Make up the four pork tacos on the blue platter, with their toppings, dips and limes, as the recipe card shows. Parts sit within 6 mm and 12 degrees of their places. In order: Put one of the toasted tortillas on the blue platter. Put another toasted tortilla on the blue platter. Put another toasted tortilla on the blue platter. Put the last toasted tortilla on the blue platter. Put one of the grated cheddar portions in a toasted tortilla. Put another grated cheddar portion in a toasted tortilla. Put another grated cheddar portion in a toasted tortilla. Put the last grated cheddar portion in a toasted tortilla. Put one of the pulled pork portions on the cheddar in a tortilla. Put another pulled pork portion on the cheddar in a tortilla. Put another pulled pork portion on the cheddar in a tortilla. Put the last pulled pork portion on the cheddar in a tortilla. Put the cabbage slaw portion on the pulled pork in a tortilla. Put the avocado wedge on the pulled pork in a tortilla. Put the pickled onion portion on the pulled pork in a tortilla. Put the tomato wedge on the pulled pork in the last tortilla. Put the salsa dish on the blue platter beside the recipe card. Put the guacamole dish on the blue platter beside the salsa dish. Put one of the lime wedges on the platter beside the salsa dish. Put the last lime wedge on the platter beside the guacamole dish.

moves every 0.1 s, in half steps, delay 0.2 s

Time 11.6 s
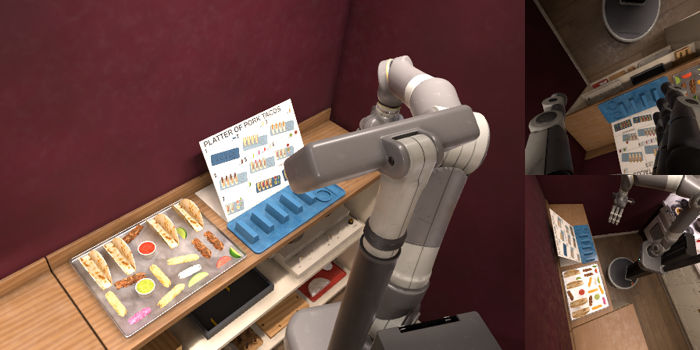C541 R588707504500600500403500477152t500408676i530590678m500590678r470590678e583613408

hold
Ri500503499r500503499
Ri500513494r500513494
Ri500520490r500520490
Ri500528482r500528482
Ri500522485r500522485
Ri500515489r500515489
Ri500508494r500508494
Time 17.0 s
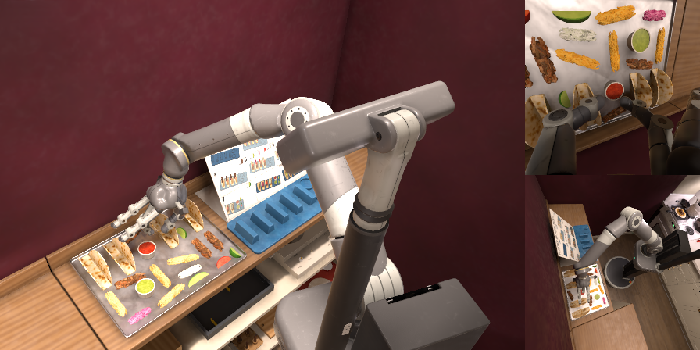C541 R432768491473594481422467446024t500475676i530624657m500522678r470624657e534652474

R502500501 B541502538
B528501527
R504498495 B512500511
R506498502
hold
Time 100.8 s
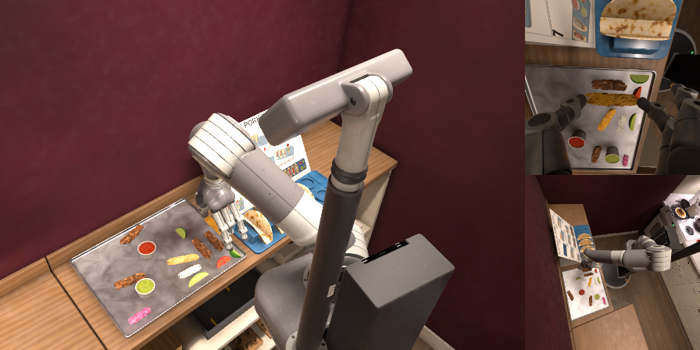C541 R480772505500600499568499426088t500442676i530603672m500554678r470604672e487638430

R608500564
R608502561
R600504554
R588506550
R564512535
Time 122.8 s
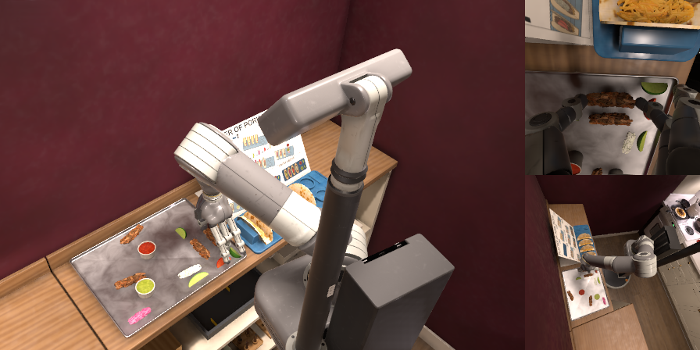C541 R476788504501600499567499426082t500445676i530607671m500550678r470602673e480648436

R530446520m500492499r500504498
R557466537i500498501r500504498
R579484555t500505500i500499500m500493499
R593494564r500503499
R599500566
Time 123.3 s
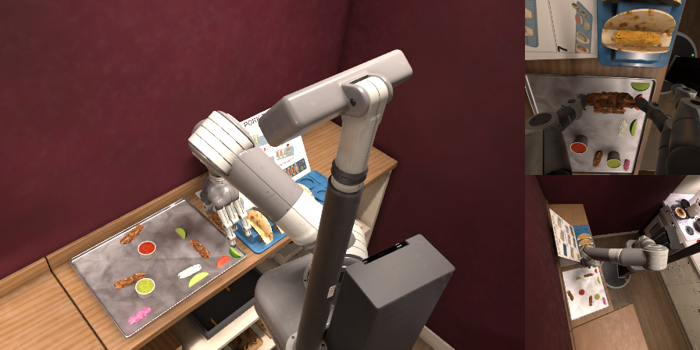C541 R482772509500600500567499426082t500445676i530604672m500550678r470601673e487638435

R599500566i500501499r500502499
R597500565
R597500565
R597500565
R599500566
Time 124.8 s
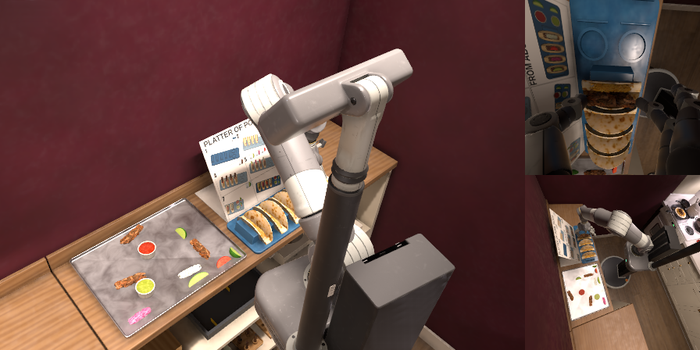C541 R548775553500600499567499426083t500445676i530604671m500551678r470604671e510647484

hold
R500516500
R499534502
R499544502
R499544502
R500534500
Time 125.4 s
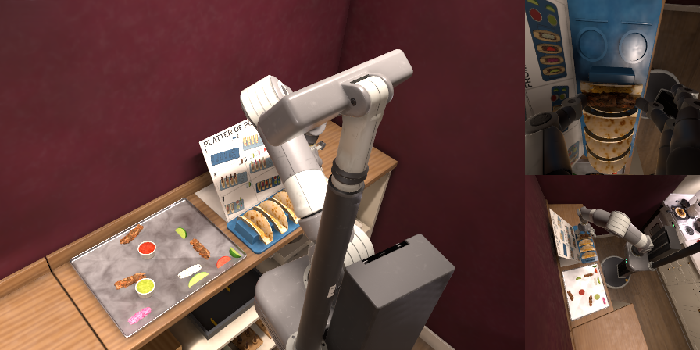C541 R548779553501600499567499426083t500445676i530604671m500551678r470604671e510649486

R498522499
R500510500
hold
hold
hold
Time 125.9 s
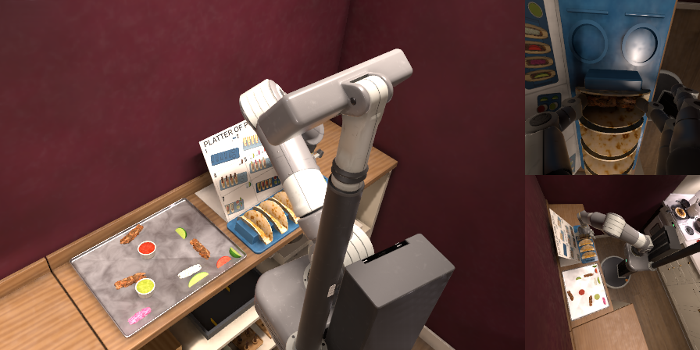C541 R548787553501600499567499426083t500445676i530604671m500551678r470604671e509653490

Rt500502500m500496500
Rt500499500m500499500
Rt500498500m500502500
Rt500497500m500503500
Rt500496500m500504500
Rt500496500i500506497m500505500r500506497
Rt500498500i500512492r500513492
Ri500516490r500515490
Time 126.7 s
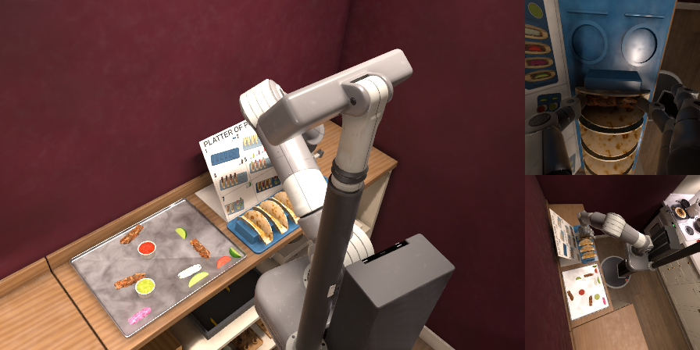C541 R548787553501600499567499426088t500442676i530604671m500554678r470604671e509653489

R500492500i500513490r500511491
R500478500i500509493r500507494
R492458494i500505496r500505496
R477440484i500504497r500503497
R453442466r500505496
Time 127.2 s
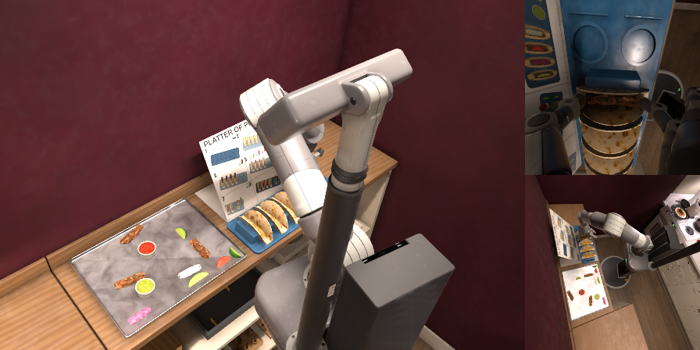C541 R548785553501600499567499426094t500440676i530620661m500557678r470619662e509652488

R424458445r500503497
R403476432
R395490429
R397498427
R397500427500500500500
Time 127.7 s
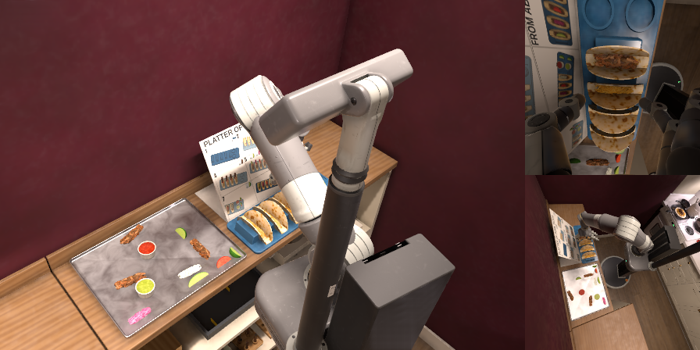C541 R535772544500600500567500426094t500440676i530625657m500557678r470623658e503641471

R395502426
R395502426
R397502427
R397502430
R397506427
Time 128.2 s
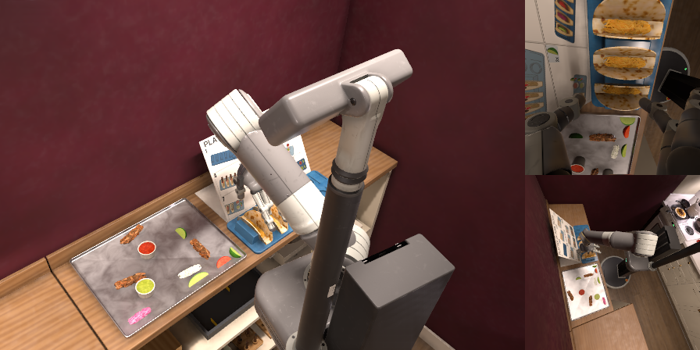C541 R503772522501600500567500426094t500440676i530625657m500557678r470624657e493637448

R397512427
R403520432
R412528440
R436536455
R464536475
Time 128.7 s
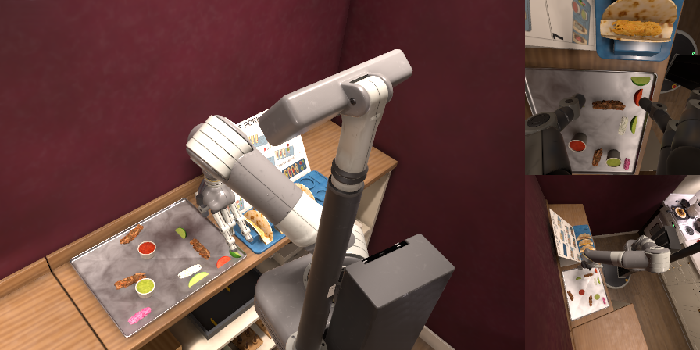C541 R475774502501600500567499426094t500440676i530625657m500557678r470624657e485640429

R486526491
R497512497
hold
hold
R502500501
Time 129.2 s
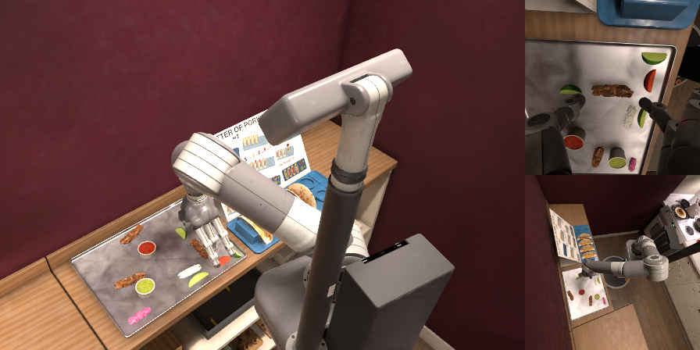C541 R466782496501600500567499426094t500440676i530625657m500557678r470624657e480645425

hold
hold
hold
R501514498t500499500m500501500
R501530498498500499500
R501540498
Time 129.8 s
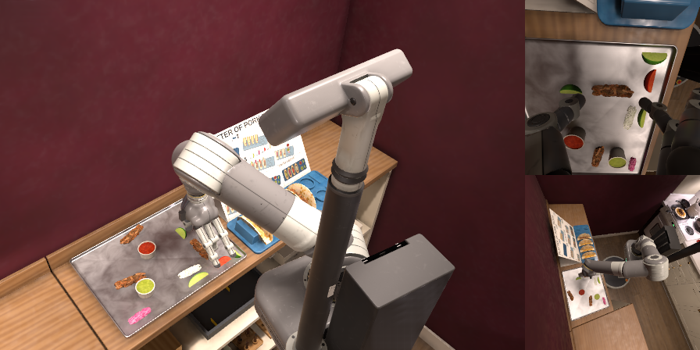C541 R466782496501600500567500426094t500440676i530625657m500557678r470624657e480645425

R500544500
R500534500
R502522501
hold
hold
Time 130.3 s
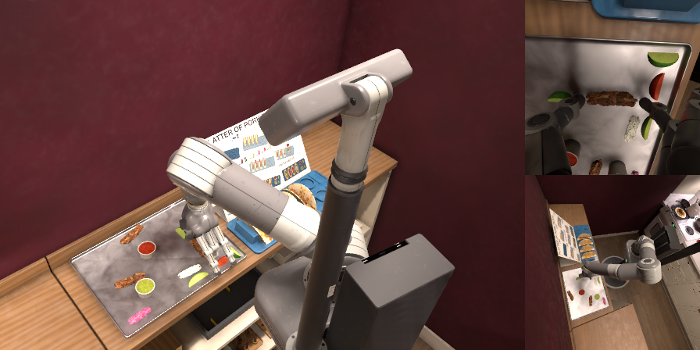C541 R466792495501600499567498426095t500440676i530625657m500558678r470624657e476651429

hold
Rt500504500m500495500
Rt500505500
hold
Rm500494500
hold
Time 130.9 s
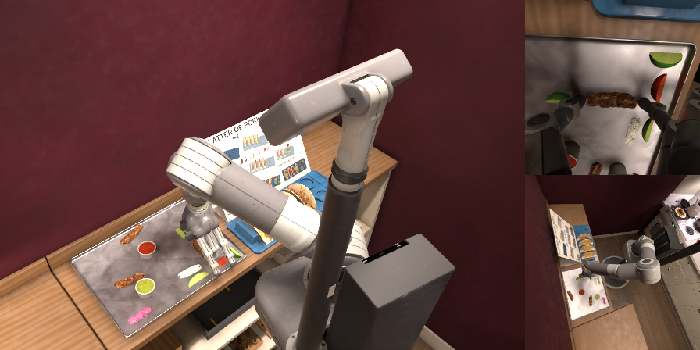C541 R466793495501600499567499426092t500441676i530625657m500556678r470624657e476651429

Rt500503500m500495500
Rt500501500m500499500
Rt500504500i500499501m500495500r500499501
Rt500507500i500496504m500490500r500493506
Rt500509500i500491507m500486499
Ri500491508r500492506
Rt500510500i500492506m500487499r500492506
Ri500492506r500492506
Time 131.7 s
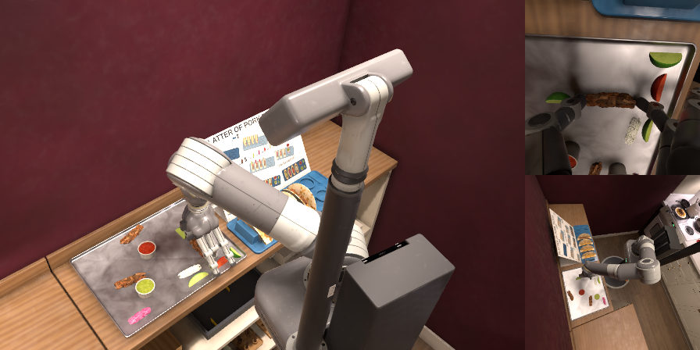C541 R466793495501600499567499426084t500443676i530621660m500551678r470620661e476651429

Rt500510500i500492505r500492505
Ri500492505m500487499r500492505
Rt500509500i500492505m500488500r500492505
R501492498t500508500i500492505m500490500r500492505
R501478498t500507500i500493504m500491500r500492505
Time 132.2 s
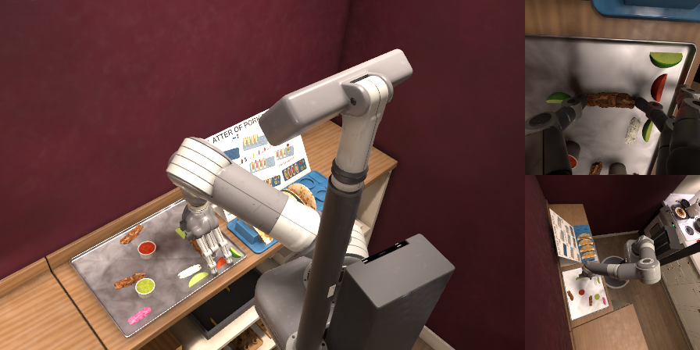C541 R466793495501600499567499426082t500444676i530609669m500549678r470609669e476651429

R500456500t500505500i500496502m500494500r500495503
R502438501i500501499r500499500
R514426509m500493499r500503498
R530426520i500503498r500504497
R556448542
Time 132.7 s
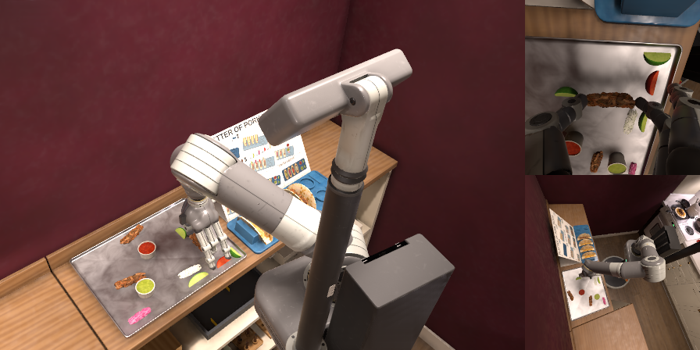C541 R466786495501600499567499426082t500445676i530600674m500550678r470599675e480646426

R581472559i500502499r500503498
R593490567
R597498568
R600500567
R601500566
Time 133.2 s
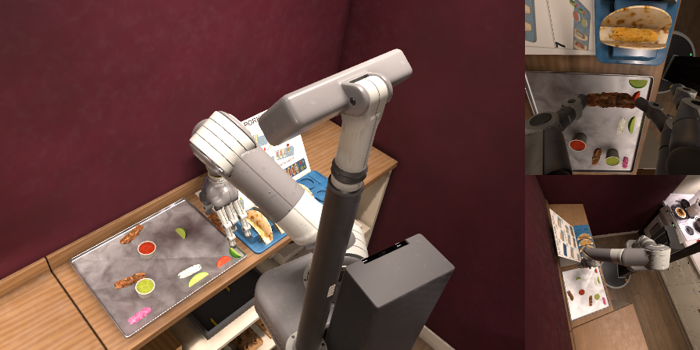C541 R483772507501600499567499426082t500445676i530604672m500551678r470604672e488638434

R603500564
R601500563
R600500564
R598502563
R592506558
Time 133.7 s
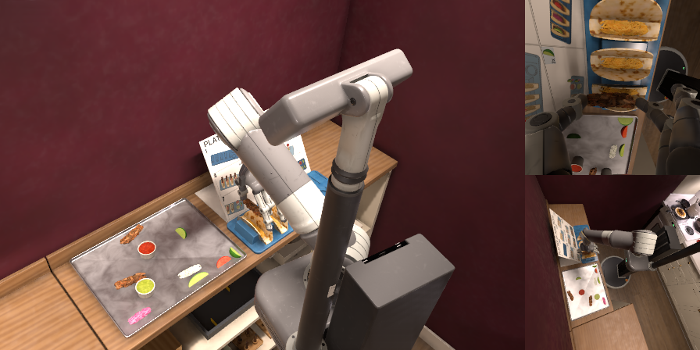C541 R508772524501600499567499426082t500445676i530604672m500551678r470604671e495637454

R580508551
R557510534
R535512521
R515506510
hold
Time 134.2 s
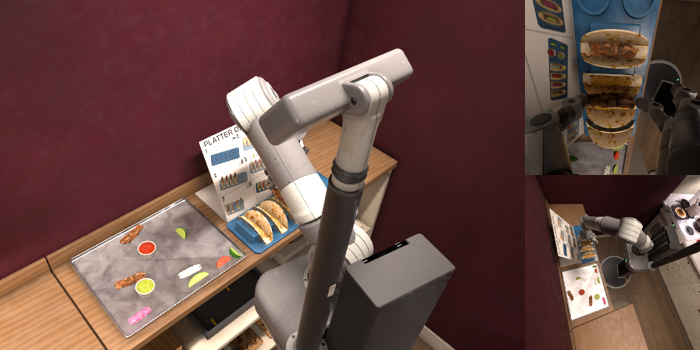C541 R533774540501600498567498426082t500445676i530604672m500551678r470604671e503641471

hold
hold
hold
R499518502
R500534503
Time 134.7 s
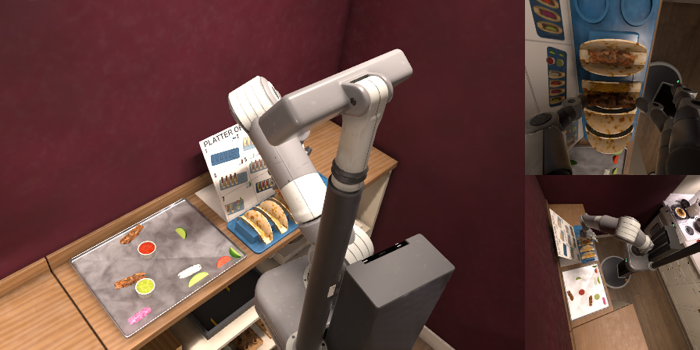C541 R535775541501600499567499426082t500445676i530604672m500551678r470604671e503642473

R500546503
R499546502502500501500
R498536499
R500522500
R500510500
